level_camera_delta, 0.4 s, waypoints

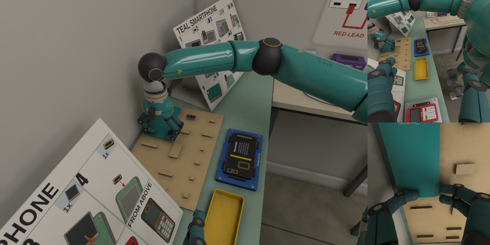R -79 523 503, 0 100 0, 95 0 -32, 37, tips 0 -27 130, 12 27 131, -12 27 131. L 74 319 96, 37 51 78, 87 11 -48, 126, tips 0 75 145, 12 -74 147, -12 -74 147. Camera 536, -1 68 73, 100 2 0

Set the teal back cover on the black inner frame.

R500503500500500500494t500504500i500495500m500495500 L500500500
